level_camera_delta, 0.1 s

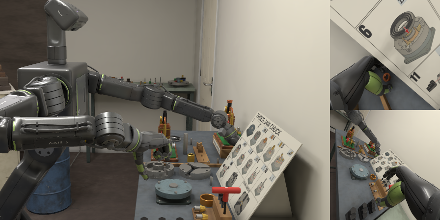R -17 345 907, 27 91 31, 59 -41 69, 66, tips 15 6 124, 24 87 125, 7 87 125, -10 40 66, -21 39 59. L 332 531 1391, 1 100 -1, -98 1 22, 42, tips 15 -18 124, 24 -75 125, 7 -75 125, -10 -40 66, -21 -39 60. Base. Camera 546, 1 21 98, 100 -3 0

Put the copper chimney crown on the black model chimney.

R499500500500500500499t500500500i500501500m500500500r500500500l500500499 L499504500500500500500t500500500i500500500m500500500r500500500l500500499 B500500500
